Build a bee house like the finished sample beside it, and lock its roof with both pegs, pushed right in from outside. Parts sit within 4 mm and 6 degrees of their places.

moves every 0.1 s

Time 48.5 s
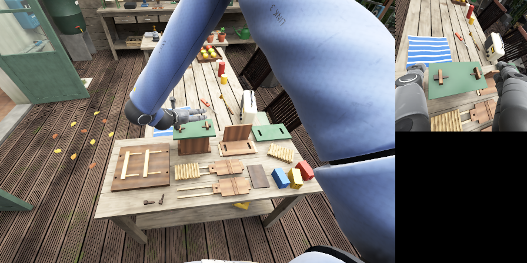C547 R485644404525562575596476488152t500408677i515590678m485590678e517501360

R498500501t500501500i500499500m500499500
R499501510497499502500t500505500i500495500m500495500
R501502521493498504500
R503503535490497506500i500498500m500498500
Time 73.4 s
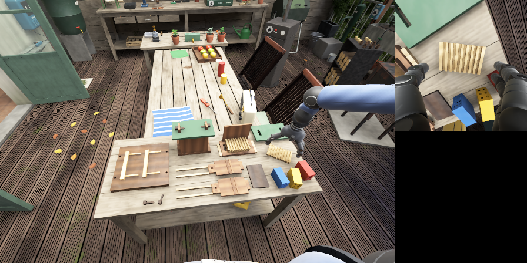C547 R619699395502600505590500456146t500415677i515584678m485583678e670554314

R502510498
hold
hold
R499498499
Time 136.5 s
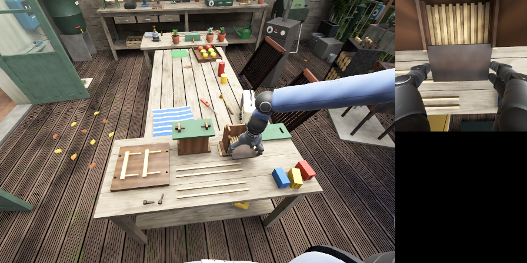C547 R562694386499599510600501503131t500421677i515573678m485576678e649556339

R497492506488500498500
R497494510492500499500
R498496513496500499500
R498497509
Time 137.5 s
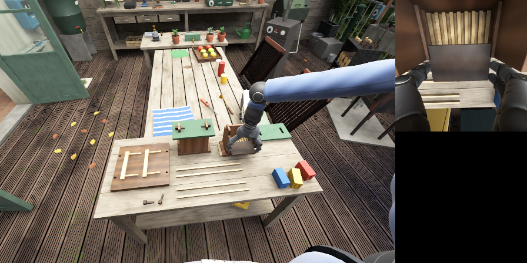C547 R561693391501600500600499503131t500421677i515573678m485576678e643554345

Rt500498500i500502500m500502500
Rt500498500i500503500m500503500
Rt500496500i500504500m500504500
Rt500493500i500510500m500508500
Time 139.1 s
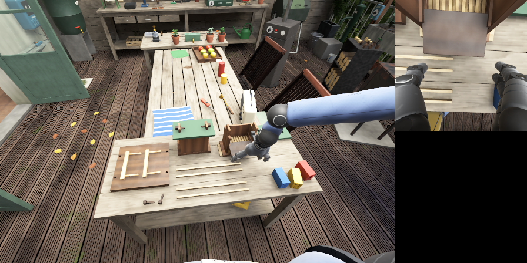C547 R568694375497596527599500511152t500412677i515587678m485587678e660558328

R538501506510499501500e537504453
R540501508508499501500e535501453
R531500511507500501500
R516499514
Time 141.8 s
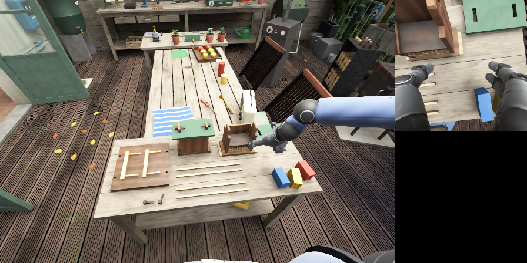C547 R588683383500593538599505488119t500427677i515569678m485568678e675555307

R536488468501546510500t500506500i500495500m500496500
R538496467502548511500t500499500i500499500
R540501466502548513500t500501501i500494500m500493500
R539503466502548515500t500503500i500498500m500499500
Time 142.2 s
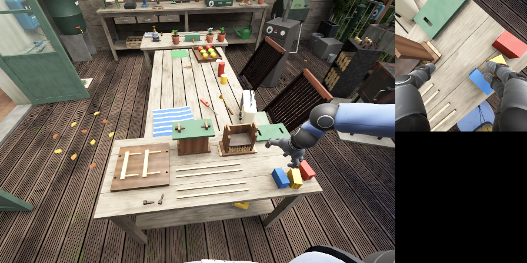C547 R604681370509593537569521430113t500429677i515565678m485564678e683556291

R540505466501548517500t500503500m500498500
R538507467501546518500t500510500i500494500m500495500
R534509471500540517500t500502499i500501500m500501500
R528511476499532515500
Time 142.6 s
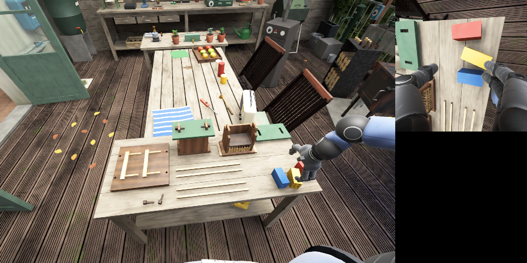C547 R619684357508594532506531405101t500437677i515561678m485560678e691558269

R517515485499521510500m500504500
R508517493500510505500
R501512498500503501500
hold
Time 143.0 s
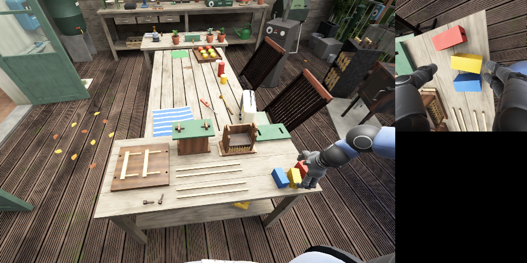C547 R624691354505595530484530406106t500435676i515564678m485564678e692559263

hold
hold
hold
hold
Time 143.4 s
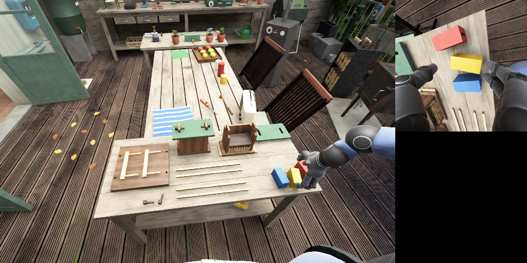C547 R624691353505595530484530406107t500435676i515564678m485564678e692559263

hold
hold
R489499499500495500500
R477499499500489500500
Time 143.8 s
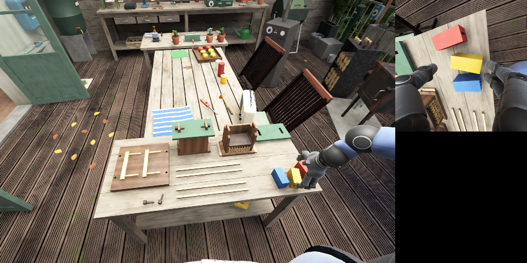C547 R623691354504595530486530406107t500435676i515564678m485564678e692559263

R466499500500483500500
R461498500500480500500
R466498500500483500500
R476498500500488500500e497499513
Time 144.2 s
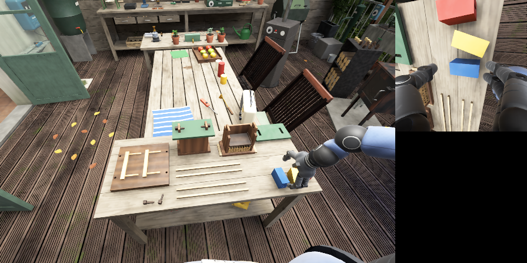C547 R609691354497595530510530405107t500435676i515564678m485564678e690559270

R487499499e499498506
Re500499500
R499499498500499501500
hold
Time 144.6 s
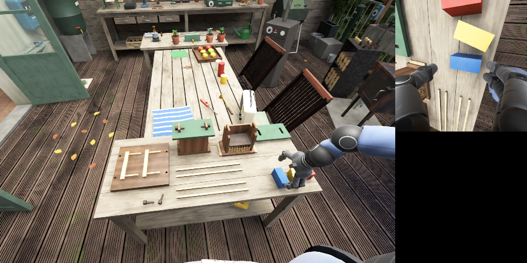C547 R606691354495595529515530406107t500435676i515564678m485564678e690559272

R499498499500500500500
hold
hold
hold
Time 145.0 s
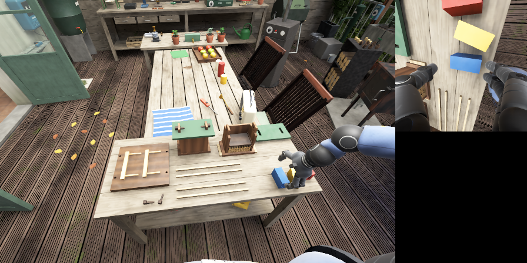C547 R606691354495595529515530406107t500435676i515564678m485564678e690559272

R499509499
R499520500
R500526499
R500524500
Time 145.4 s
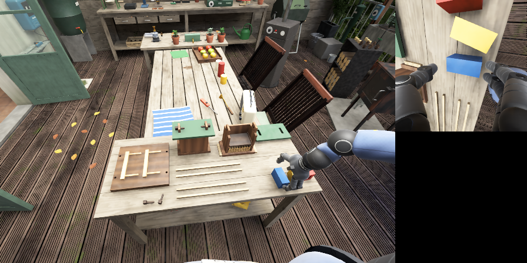C547 R606698354495596529515529406107t500435676i515564678m485564678e689560276

R499522499
R499518499
R499510498
hold
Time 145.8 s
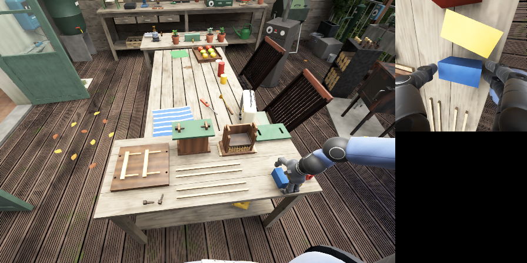C547 R606706354495596529515530406107t500435676i515564678m485564678e687562279

hold
hold
Rt500507500i500496500m500496500
Ri500495500m500495500
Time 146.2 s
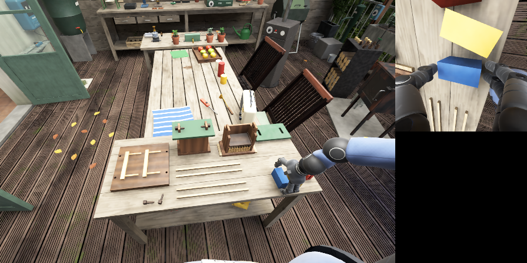C547 R606706354495595529515530406102t500438676i515562678m485562678e687562279

Rm500495500
Rt500499500i500495500m500495500
Rt500496500i500495500m500495500
Ri500495500m500495500
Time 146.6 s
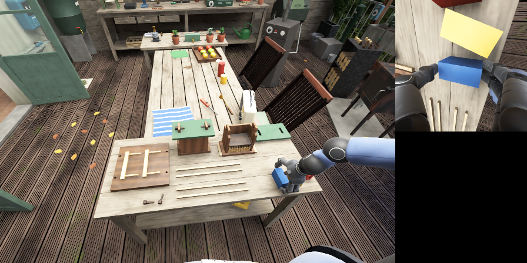C547 R606706354495595529515530406096t500438676i515557678m485557678e687562279

Ri500495500m500495500
Ri500495500m500495500
Ri500495500m500495500
Ri500495500m500495500
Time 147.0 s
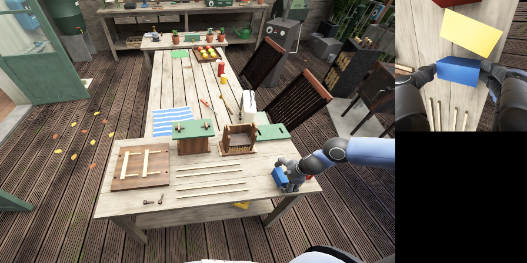C547 R606706354495595529515530406093t500436676i515552678m485552678e687562279

Ri500499500m500499500
Rt500509501i500497500m500497500
Rt500516501i500494500m500493500
Rt500520500i500490499m500490499
R499497499t500517499i500489499m500489499
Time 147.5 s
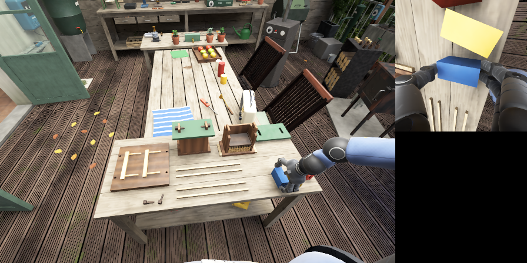C547 R606706354495596529515530406090t500440677i515552678m485552678e687562279

R499487499i500487499m500487499
R498475500
R490463504501500498500m500487499
R478458510502501496500
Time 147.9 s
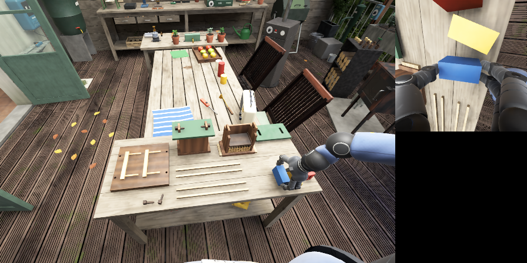C547 R605698355496595530515530406085t500443676i515550678m485550678e688561277

R462466518
R451477526501502498500
R445485529e470498570
R444487529500501501500e467494566
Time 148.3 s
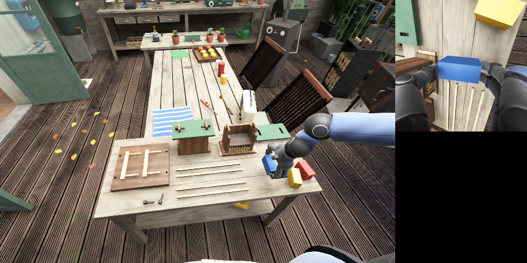C547 R587687364499595531514531406085t500443676i515550678m485550678e679560299

R445486528
R450486525500501502500
R461491525499501502500
R476496525498500502500
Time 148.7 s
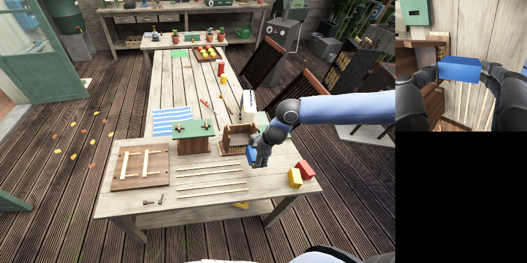C547 R568683375497595531512531406085t500443676i515550678m485550678e666558321

R488500523
R495501519
R497500511
hold
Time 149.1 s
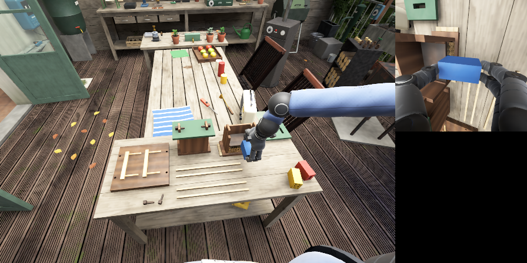C547 R564684383496596529512529405085t500443676i515550678m485550678e662558326

hold
hold
hold
hold
hold
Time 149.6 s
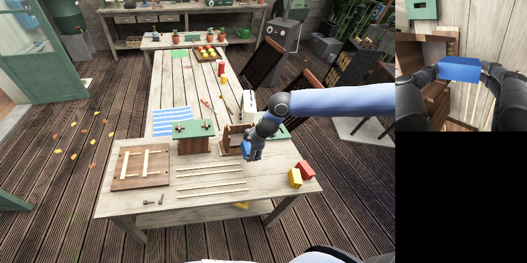C547 R564684383496596529512530405085t500443676i515550678m485550678e662558326

R491497503498501499500e490496512
R481496508495501499500e479494524
R474495511492501499500e473495530
R474496511492500499500e473495528
